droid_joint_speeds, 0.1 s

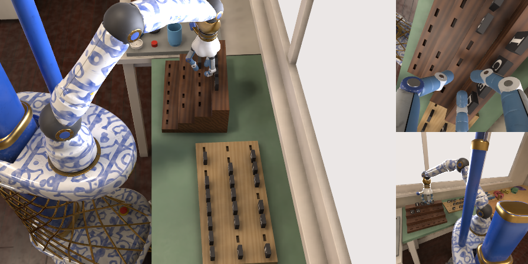R joints -42 35 20 86 -8 63 43, 329 432 182, -8 1 -100, 94 34 -7, 31, tips 0 -23 147, 20 12 147, -20 12 147. Torso joints 518. Base. Camera 638 -535 1218, -19 55 -81, 94 33 1

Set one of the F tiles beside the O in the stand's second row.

[0.47, -0.31, -0.03, 0.60, 0.05, -0.28, -0.48, 0.78, 0.000, 0.000, 0.000, 0.000, 0.000, 0.000, 0.000, 0.000, 0.000, 0.000, 0.000, 0.000, 0.00]
